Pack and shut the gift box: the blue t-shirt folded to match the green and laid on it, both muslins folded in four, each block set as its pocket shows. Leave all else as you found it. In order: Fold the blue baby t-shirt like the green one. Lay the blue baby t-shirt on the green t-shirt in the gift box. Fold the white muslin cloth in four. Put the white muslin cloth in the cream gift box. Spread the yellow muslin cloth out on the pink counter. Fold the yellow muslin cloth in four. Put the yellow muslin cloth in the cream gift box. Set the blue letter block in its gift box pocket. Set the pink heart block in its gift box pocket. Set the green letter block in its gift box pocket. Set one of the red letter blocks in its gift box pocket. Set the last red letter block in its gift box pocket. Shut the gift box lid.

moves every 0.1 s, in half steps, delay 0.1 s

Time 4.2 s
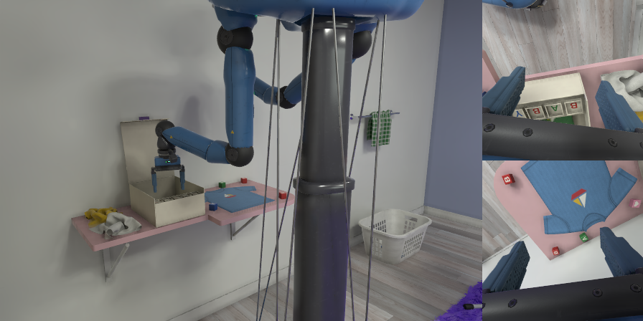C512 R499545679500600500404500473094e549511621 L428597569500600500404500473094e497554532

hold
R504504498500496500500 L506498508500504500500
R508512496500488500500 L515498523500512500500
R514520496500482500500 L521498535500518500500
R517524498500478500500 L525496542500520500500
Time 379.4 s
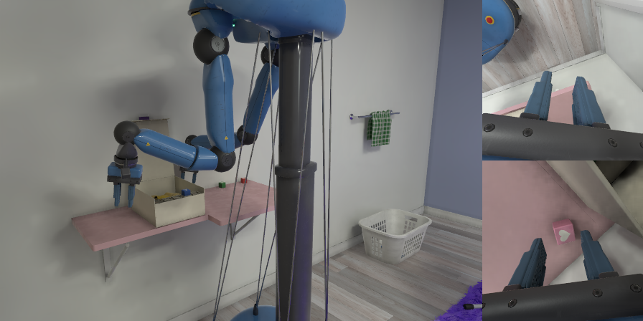C512 R428625677484599499401484497047e507553639 L405590507484598510402485487030e482559535

R501506498501498498500
R500514500
R499518502501496498500
R499522502
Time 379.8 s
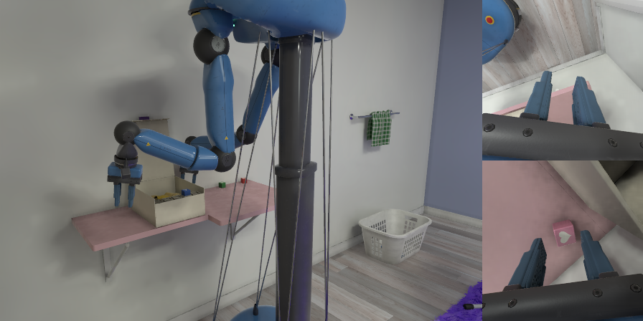C512 R428628677486599499401486495047e505552639 L405590507484598511402485487030e482559535

R499522502500498500500
R499518502500498500500
R500516500
R498516499
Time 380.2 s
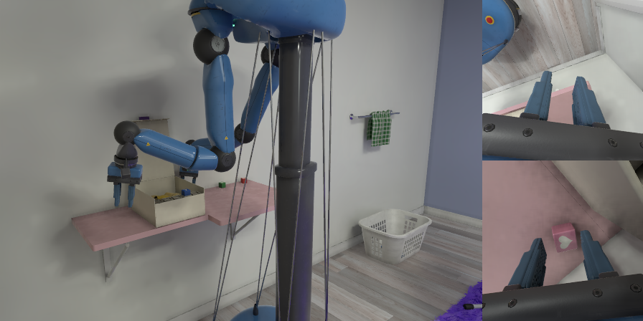C512 R427632678486599499401486494047e503551640 L405590507484598510402485487030e482559535

R498516499
R498514499
R501510498
R501506498
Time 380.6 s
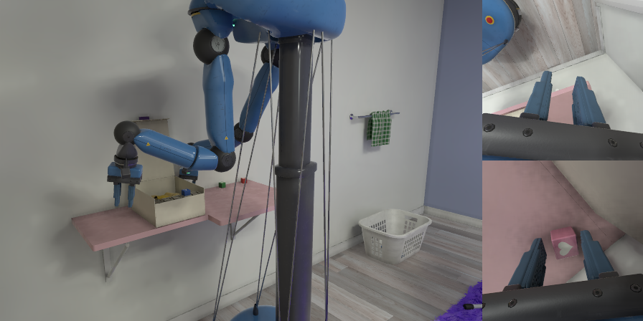C512 R427636677486599499401486494047e501550641 L405590507484598510402485487030e482559535

hold
R501500498
R501500498500500500495
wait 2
R503498500
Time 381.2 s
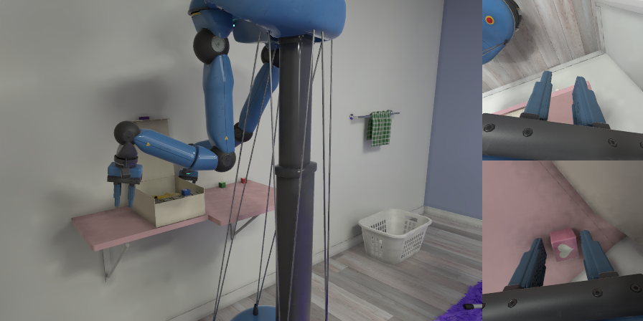C512 R427636677486599499401486494046e501550641 L405590507484598511402485487030e482559535

R503498500500500500497
hold
R501498498500500500495
hold
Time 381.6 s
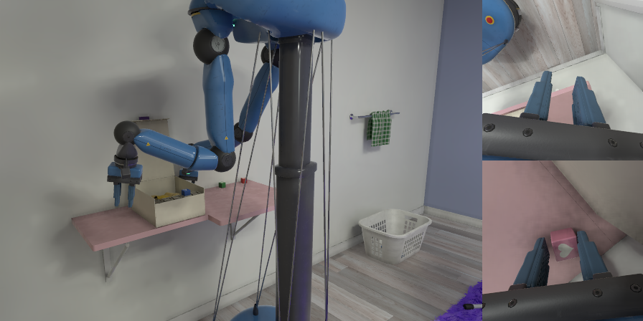C512 R427636678486599499401486494034e501550641 L405590507484598511402485487030e482559535

R501500498500500500495
hold
R503500500500500500495
hold
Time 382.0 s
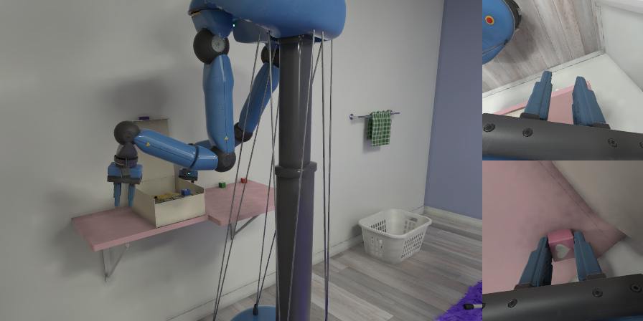C512 R427636677486599499401486494031e501550641 L405590507484598511402485487030e482559535

hold
hold
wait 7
R503492500
R504482498
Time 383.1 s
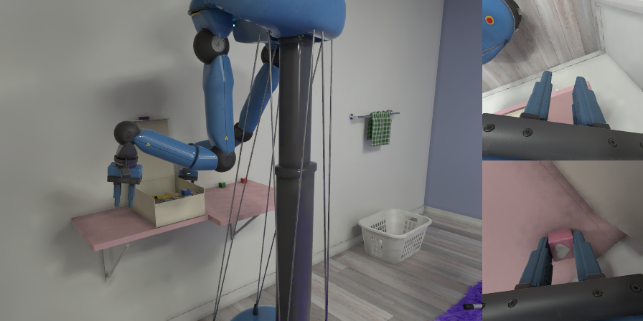C512 R427635678486599499401486494029e501550641 L405590507484598511402485487030e482559535

R503476500502500501505
R504472501
R506468499
R507468498
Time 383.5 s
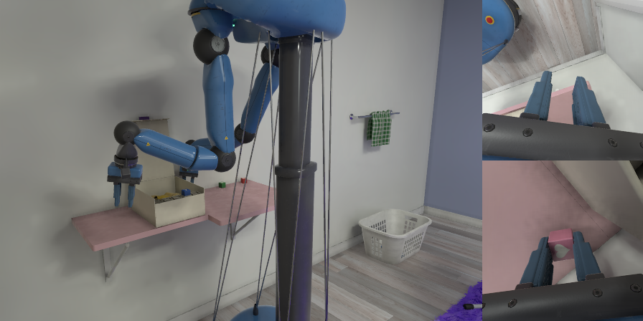C512 R428630678486599500401486494029e504552640 L405590507484598511402485487030e482559535

R506468499
R506470499
R510472498500498500500
R511472496500494500500
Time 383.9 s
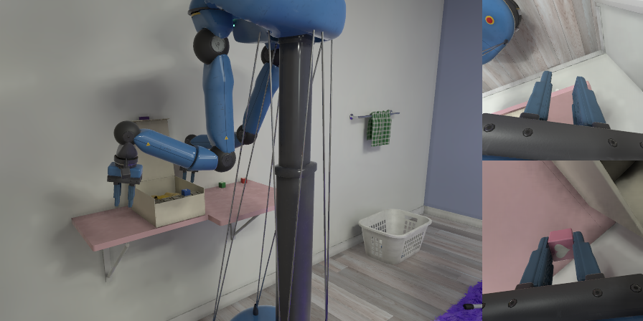C512 R429623678486599500401486493029e507553639 L405590507484598510402485487030e482559535

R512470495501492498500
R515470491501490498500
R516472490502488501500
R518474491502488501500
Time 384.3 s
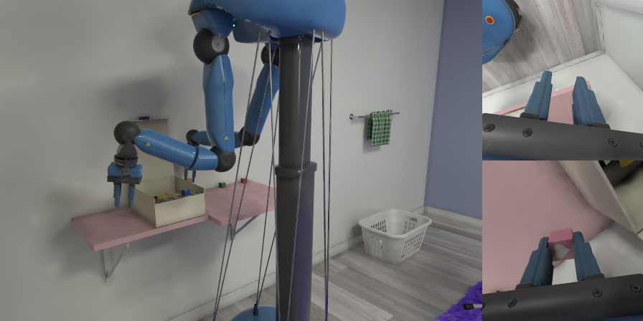C512 R432617676486599500402486486029e510554637 L405590507484598511402485487030e482559535

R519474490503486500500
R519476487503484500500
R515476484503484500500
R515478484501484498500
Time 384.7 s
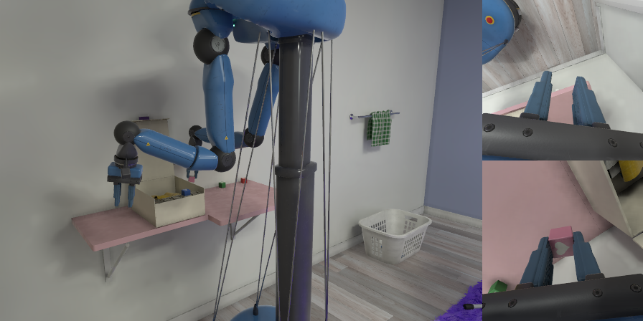C512 R435611674486599500404486474027e514556634 L405590507484598510402485487030e482559535

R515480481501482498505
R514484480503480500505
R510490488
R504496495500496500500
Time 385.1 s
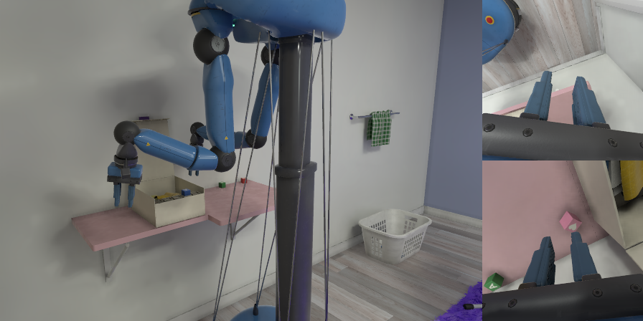C512 R438608670486599500408487463019e517557632 L405590507484598511402485487030e482559535

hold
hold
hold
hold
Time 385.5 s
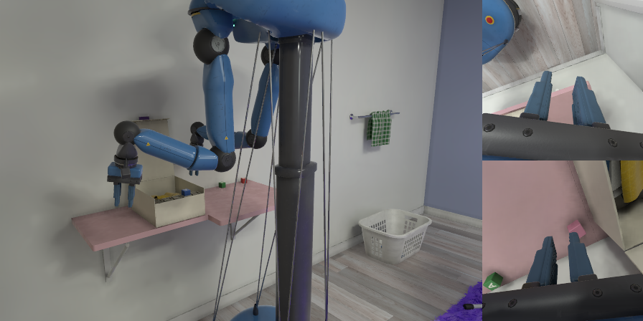C512 R438608670486599500408487462019e516556633 L405590507484598511402485487030e482559535

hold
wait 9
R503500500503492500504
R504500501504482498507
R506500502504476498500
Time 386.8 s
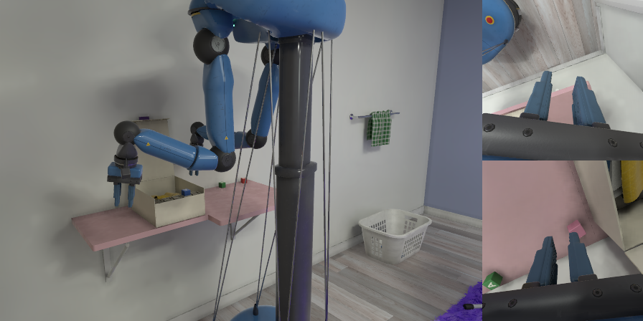C512 R438608670487599500410488458019e516556632 L405590507484598510402485487030e482559535

R506500505505474497510
R507502504508472496500
R507502504508468496504
R507502504507466498500
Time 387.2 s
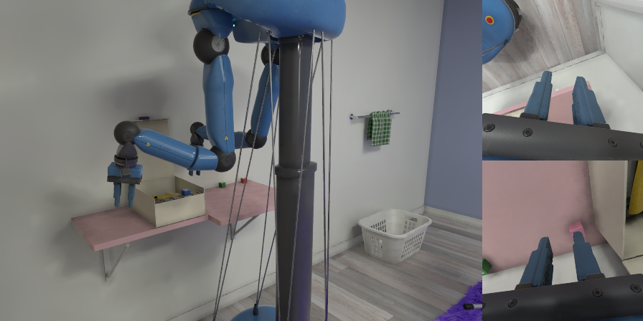C512 R439609671489599502420493440033e516556632 L405590507484598510402485487030e482559535

R506502505507466498503
R506502505505466497500
R505502504505466497504
R505502504505468497500
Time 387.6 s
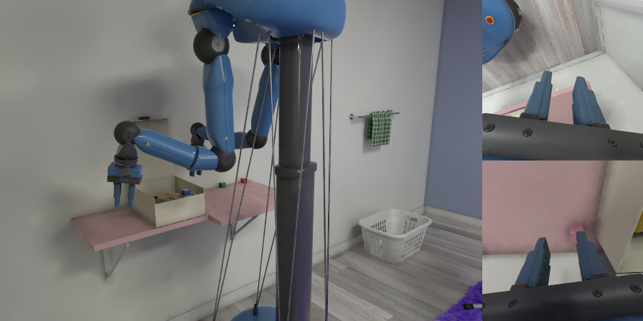C512 R440609673490599504439497421040e517557632 L405590507484598511402485487030e482559535

R503504503504468498500
R500504503503468500500
R499504502502468501500
R496504502500466503500
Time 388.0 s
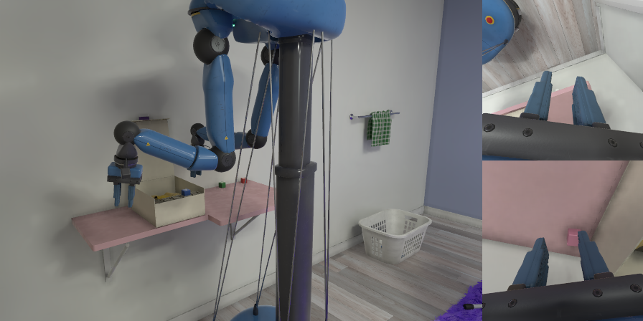C512 R440610673490599504460500408040e517556633 L405590507484598511402485487030e482559535

R496504505500464503503
R495504506500464503500
R493506505501464506505
R493508505501464506500
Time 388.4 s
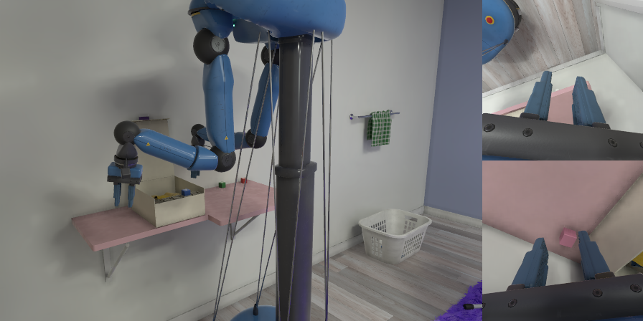C512 R439611675487599501487500401045e516556634 L405590507484598511402485487030e482559535

R495508503499464504500
R493506505500466503500
R492508506500466503500
R492508504499468504500
